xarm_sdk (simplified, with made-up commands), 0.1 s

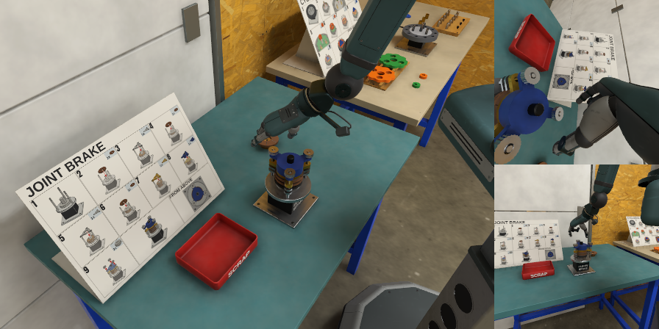R 252 514 194, 47 11 -87, -24 97 0, 56, tips 15 -3 124, 16 93 126, 6 44 74. Base. Camera -464 643 790, 73 -7 -69, -10 -100 0
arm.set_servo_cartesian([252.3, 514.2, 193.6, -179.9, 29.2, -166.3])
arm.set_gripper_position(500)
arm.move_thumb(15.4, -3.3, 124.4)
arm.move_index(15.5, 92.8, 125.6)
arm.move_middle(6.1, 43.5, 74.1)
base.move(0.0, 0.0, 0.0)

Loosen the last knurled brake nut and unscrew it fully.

arm.set_servo_cartesian([252.2, 513.9, 197.2, -179.9, 29.1, -166.3])
arm.set_gripper_position(366)
arm.move_thumb(15.4, 8.7, 124.4)
arm.move_index(15.5, 82.1, 125.5)
arm.move_middle(6.1, 43.7, 73.7)
